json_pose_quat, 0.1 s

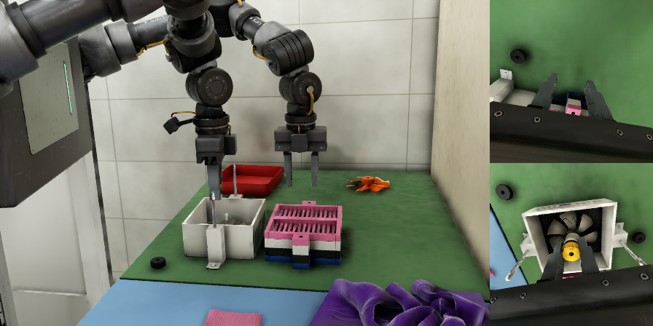R 403 74 108, 0 0 -100, 6 100 0, 23. L 583 206 82, 0 0 -100, 99 -17 0, 44. Base. Camera 500 -850 419, -4 96 -27, 100 3 -5
{"right": {"position": [0.403, 0.074, 0.108], "rotation": [0.002, 0.032, 0.999, 0.002], "gripper": 0.023}, "left": {"position": [0.583, 0.206, 0.082], "rotation": [0.001, 0.765, 0.644, 0.000], "gripper": 0.044}, "base": [0.000, 0.000, 0.000]}

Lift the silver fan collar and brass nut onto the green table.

{"right": {"position": [0.362, 0.081, 0.121], "rotation": [-0.001, 0.052, 0.999, 0.000], "gripper": 0.000}, "left": {"position": [0.582, 0.207, 0.082]}}
